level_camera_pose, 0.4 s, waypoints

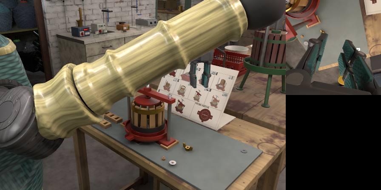R 223 366 997, -1 100 -7, 99 2 12, 34. Base. Camera 652, 0 39 92, 100 0 0
R556592499499600493599502512034 B500500500

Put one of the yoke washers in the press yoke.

R583612486498600490599501486034
